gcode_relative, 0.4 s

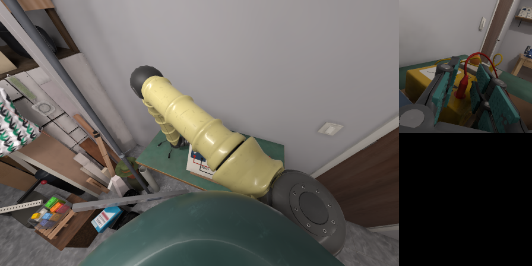R 544 -418 102, -47 -88 -3, -88 47 0, 28. Base. Head -34 49. Camera 115 -44 816, 55 -36 -75, -55 -83 0

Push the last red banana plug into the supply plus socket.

G91 G1 X20.9 Y20.7 Z22.0 A1.7 B-2.3 C0.0 S31.8
